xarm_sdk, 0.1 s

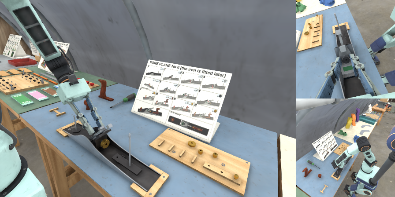R 328 58 88, 0 -70 -71, -100 1 -1, 29. Base. Camera 43 -379 423, 74 53 -41, 59 -80 4
arm.set_servo_cartesian([328.3, 58.1, 87.8, -179.5, -44.5, -90.7])
arm.set_gripper_position(178)
base.move(0.0, 0.0, 0.0)

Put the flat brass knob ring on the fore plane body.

arm.set_servo_cartesian([329.9, 65.2, 98.9, -179.0, -44.1, -91.6])
